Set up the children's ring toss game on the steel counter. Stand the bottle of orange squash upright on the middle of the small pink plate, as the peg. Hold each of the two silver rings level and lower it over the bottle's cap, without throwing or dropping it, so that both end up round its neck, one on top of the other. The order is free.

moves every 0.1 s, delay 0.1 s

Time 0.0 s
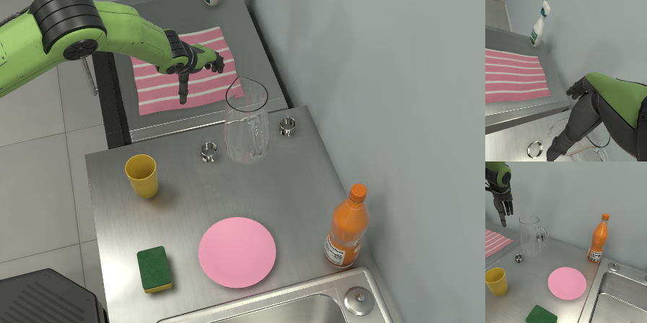C555 R474749477500600500549500587096t515488623i521606624m504606625r487607622e437647414

hold
R505499494501499497500
R514498485502497493500
R522496476503496488500
R527495470504496485500
R528495468503497483500
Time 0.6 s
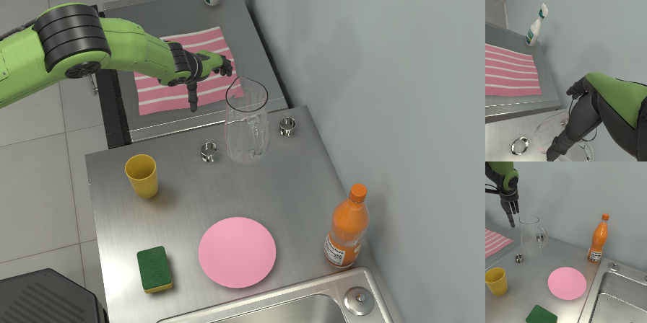C555 R482748470513599504545491589096t515488623i521606624m504606625r487607622e440649405

R527495468502497482500
R526494469500498482500
R526494469500499482500
R526494469499501482500
R525494469498502482500
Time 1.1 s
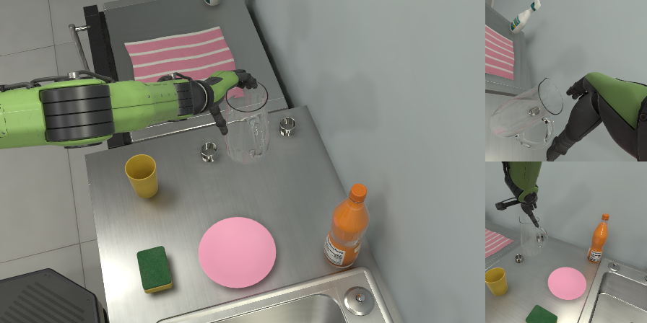C555 R497745453544590507536475590096t515488623i521606624m504606625r487607622e444658380

R525493470496503482500
R524493471495504483500
R524493472494504483500
R524492473494505484500
R524492473493507485500
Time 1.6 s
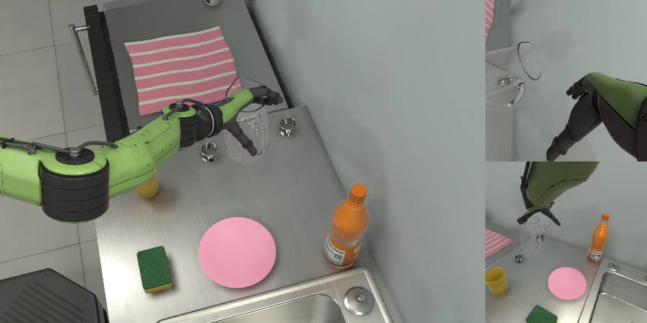C555 R512740437570572497533471590096t515488623i521606624m504606625r487607622e442674360

R524492474492508486500
R524492475490509487500
R525492477489510488500
R525491479489510490500
R526490480488511492500
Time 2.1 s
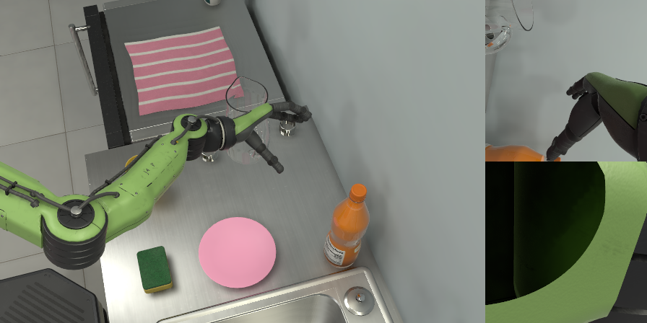C555 R526736422582551474542477588096t515488623i521606624m504606625r487607622e438695352

R527489481487511494500
R526488482486511497500
R524486483486510499500
R521485483487509501500
R514488487491506501500
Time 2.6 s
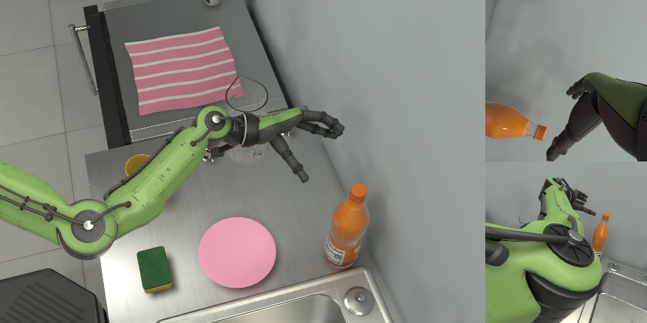C555 R539730411577537448557495582096t515488623i521606624m504606625r487607622e436714363

hold
hold
R499498498
hold
hold
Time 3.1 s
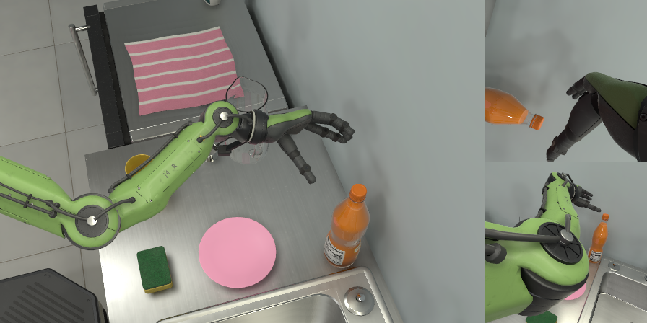C555 R541728408575534443560500580096t515488623i521606624m504606625r487607622e437715367

hold
R500503500e500504501
R500509500e500510501
R500516500e500517501
R500522500e500521500
R500527500e499524500
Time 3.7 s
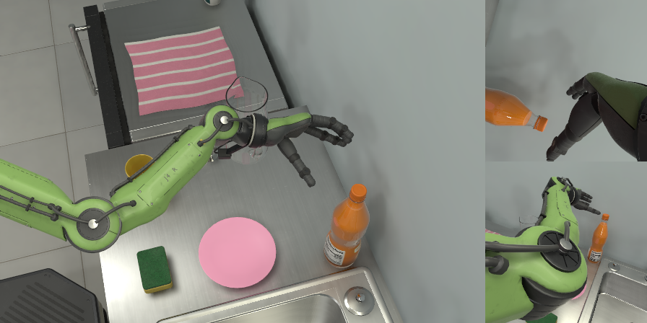C555 R541731408575534443560500580096t515488623i521606624m504606625r487607622e437719367

R500527501e499524501
R499525501e500524501
R499523501e500523501
R500523500e500523500
R500523500e500523501
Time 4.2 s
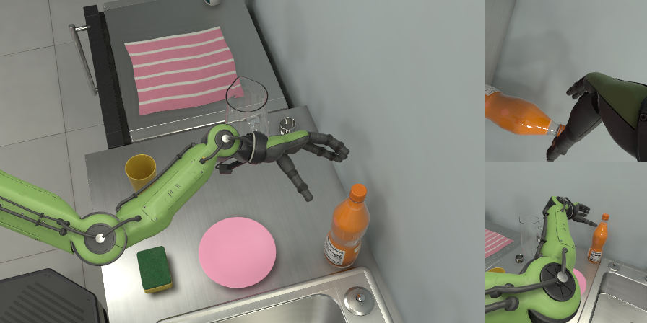C555 R541745408575535444560500580096t515488623i521606624m504606625r487607622e437731367

R500522500e500522501
R500522501e500523501
R500523501e500523501
R499523500e500523500
R499523500e500522500
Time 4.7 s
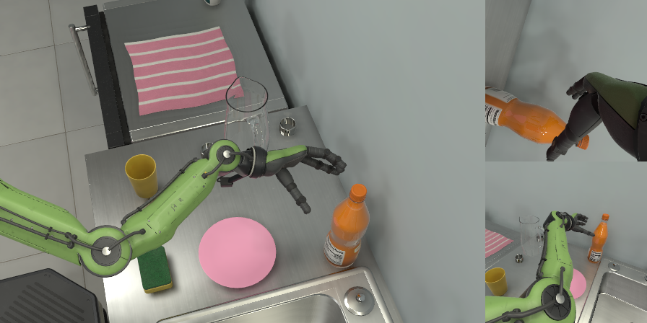C555 R541758408575535444560500580096t515488623i521606624m504606625r487607622e437744367

R500520500e500522501
R500515501e501520501
R500508501e501511501
hold
hold
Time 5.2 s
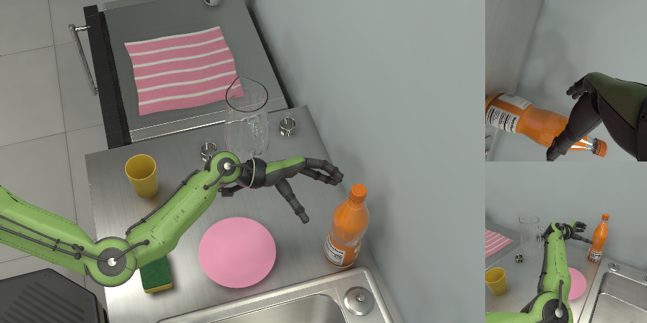C555 R542767408575534443560500580096t515488623i521606624m504606625r487607622e437754367

R499500499
hold
hold
R507503494
R514506488500501500500
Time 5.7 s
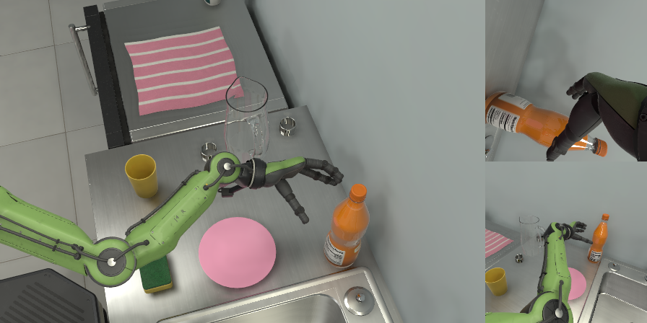C555 R541767408575534443560500580096t515488623i521606624m504606625r487607622e437754367

R519509485
R521510484t500504501i500496501m500496500r500496500
R521509483m500495500r500495500
R520509484i500494501m500495500r500495500
R516507487t500507500i500494500m500495500r500495500
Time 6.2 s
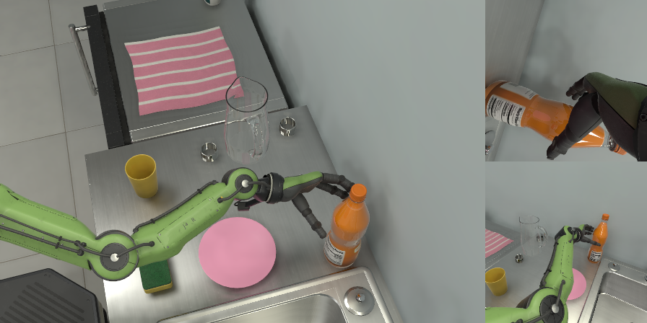C555 R551772400574534443561500579096t515491624i521602625m504603625r488603622e438755371

R512505491i500495500m500495500r500495500
R506502495t500505500i500496500m500495500r500495500
Rt500506500i500495500m500495500r500495500
Rt500506500i500495500m500495500r500495500
Rt500506500i500496500m500495500r500495500
